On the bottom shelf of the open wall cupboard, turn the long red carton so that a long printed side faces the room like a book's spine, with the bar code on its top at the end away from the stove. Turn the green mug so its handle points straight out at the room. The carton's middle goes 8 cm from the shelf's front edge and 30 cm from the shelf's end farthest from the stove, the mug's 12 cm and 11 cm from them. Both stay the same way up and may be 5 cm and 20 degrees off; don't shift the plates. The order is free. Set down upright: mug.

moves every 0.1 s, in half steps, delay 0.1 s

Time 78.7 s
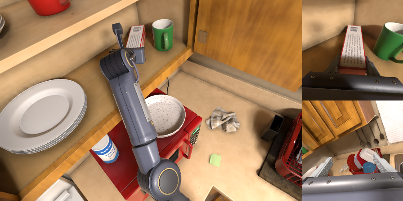C551 R665606202515507599590541483110e590608102 L477585387506542590600500493059e495608277

L507482482500486500500
L509480470502478499500
L513486464503472501500
L515492459503466501500
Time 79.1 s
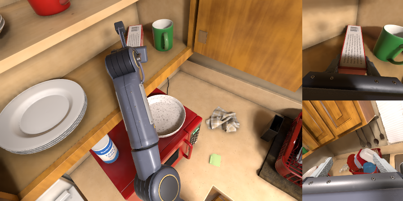C551 R665606202515507599590541483110e590608102 L478583384498543590600499503059e494604269

L517492458502464499500
L519494453500464500500
L521494448500466500500
L523496442501476502500
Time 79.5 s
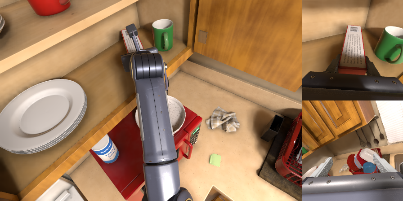C551 R665606202515507599590541483110e590608102 L481582375475542587596500528059e502592254

L526498443501488502500e615454444
L523498447500498500500e588472452
L520494450502504499500e543486449
L513498449500506500500e516492445
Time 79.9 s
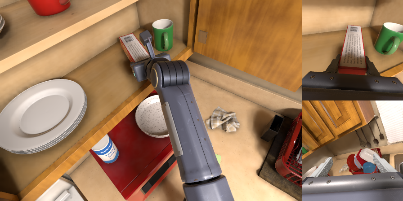C551 R665606202515507599589541483110e590608102 L486582364465542584592500538059e522583243

L516500445500506500500e502494438
L519500438500508500500e496496430
L522500434500508500500e495500428
L523502436499508498500e493504433
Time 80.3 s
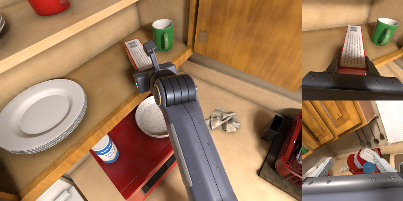C551 R665606202515507599590541483110e590608102 L490582352470542586594500533059e524582229

L522504440497506497500e491506439
L519504448496506495500e490506450
L512504471e493504473
hold
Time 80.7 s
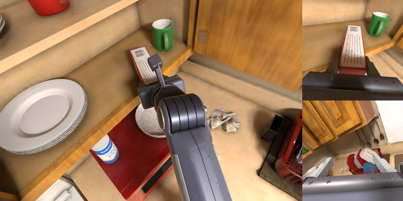C551 R665606201515507599590541483110e590608102 L494583339475544586596498529059e522583216

L501500502
hold
hold
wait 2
L501498502
